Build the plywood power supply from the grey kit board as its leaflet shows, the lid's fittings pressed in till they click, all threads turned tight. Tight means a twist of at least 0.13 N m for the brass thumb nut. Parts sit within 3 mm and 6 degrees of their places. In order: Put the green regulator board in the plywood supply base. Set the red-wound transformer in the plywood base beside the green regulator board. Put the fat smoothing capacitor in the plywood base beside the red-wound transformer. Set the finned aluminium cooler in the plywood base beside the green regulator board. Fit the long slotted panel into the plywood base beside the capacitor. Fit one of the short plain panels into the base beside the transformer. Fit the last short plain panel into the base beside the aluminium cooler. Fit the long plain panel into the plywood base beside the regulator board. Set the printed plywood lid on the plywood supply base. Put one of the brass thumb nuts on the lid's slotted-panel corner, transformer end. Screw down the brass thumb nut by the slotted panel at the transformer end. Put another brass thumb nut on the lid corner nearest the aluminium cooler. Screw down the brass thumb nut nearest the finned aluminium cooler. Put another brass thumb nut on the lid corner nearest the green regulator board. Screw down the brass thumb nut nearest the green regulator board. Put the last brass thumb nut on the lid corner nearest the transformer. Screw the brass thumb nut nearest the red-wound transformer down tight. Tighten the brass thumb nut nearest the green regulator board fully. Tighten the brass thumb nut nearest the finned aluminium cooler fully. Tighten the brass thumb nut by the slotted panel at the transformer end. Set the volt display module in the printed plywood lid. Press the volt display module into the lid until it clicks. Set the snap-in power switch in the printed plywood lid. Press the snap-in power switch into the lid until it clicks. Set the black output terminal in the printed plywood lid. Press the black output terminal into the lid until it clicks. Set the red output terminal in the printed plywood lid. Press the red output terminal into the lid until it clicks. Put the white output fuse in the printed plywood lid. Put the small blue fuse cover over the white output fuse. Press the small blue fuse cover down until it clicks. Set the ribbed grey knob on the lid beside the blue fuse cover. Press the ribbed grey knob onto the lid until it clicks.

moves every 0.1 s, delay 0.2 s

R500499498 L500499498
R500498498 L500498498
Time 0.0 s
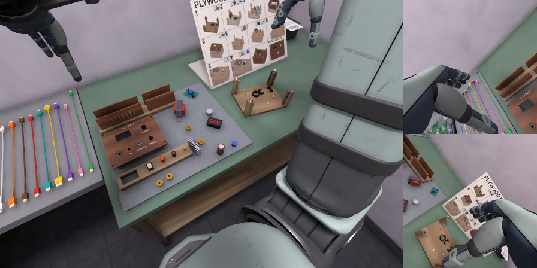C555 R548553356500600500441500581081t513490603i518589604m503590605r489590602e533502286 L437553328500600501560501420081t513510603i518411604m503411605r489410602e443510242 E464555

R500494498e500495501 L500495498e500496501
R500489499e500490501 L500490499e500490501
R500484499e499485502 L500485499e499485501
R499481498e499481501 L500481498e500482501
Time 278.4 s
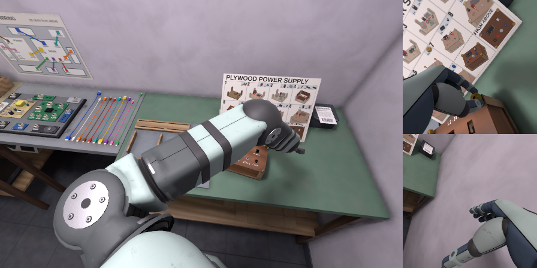C552 R630554207500600500568500573081t513490603i518589604m503590605r489590602e559502209 L570667367500600501484501401004t512472605i515450606m505462559r491465551e525570312 E543552

Li501513496
Lt500486497i499512496
L498500501t495498500i503500500
Lt494500499i505497500
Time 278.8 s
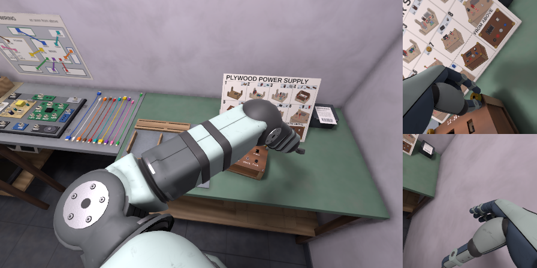C552 R630554207500600500568500573081t513490603i518589604m503590605r489590602e559502209 L570667367500600501484501401001t508471605i521454605m505462559r491465551e525570312 E543552

Lt494501499i505496500
Lt498503499i501495500
Lt505506500i495494500
Lt511506500i490494500
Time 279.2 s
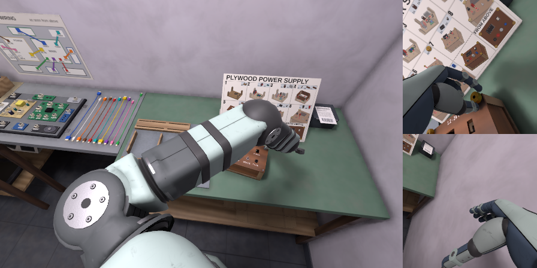C552 R630554207500600500568500573081t513490603i518589604m503590605r489590602e559502209 L570667367500600501484501401002t501472604i526452605m505462559r491465551e525570312 E543552

Lt512505500i488495500
Lt508500500i492500500
Lt504493499i497508499
Lt502487497i501514497
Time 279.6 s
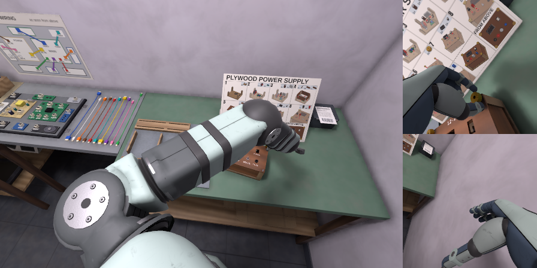C552 R630554207500600500568500573081t513490603i518589604m503590605r489590602e559502209 L570667367500600501484501401011t512477605i515445605m505462559r491465551e525570312 E543552

Lt498487497i502514496
Li502513496
Lt498489497
Lt498489497i503512496
Lt498488497i504513496
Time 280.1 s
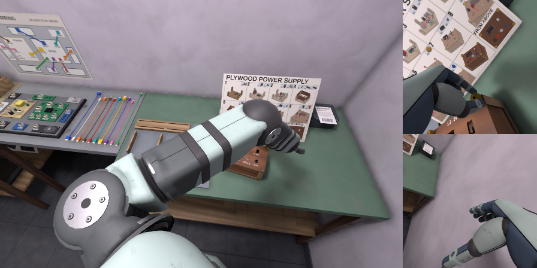C552 R630554207500600500568500573081t513490603i518589604m503590605r489590602e559502209 L570667367500600501484501401004t513473604i513449605m505462559r491465551e525570311 E543552

Lt498487497
Lt498487497i502513496
Lt499486497i500513496
Li500513496
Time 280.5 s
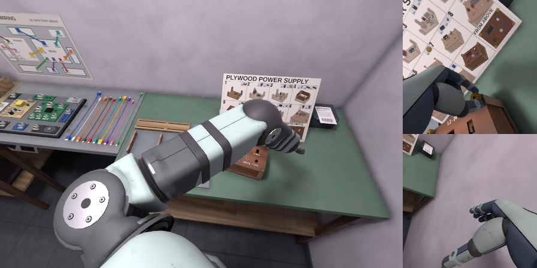C552 R630554207500600500568500573081t513490603i518589604m503590605r489590602e559502209 L570667367500600501484501401003t511472605i518450606m505462559r491465551e525570312 E543552

Lt495497500i503502500
Lt495499500i505499500
Lt494501500i505496500
Lt497502499i503496500
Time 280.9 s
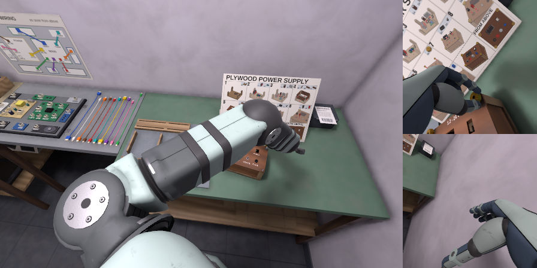C552 R630554207500600500568500573081t513490603i518589604m503590605r489590602e559502209 L570667367500600501484501401000t506471605i521454605m505462559r491465551e525570312 E543552

Lt502505499i497494500
Lt509506500i492494500
Lt512506500i488495500
Lt510502500i491498500
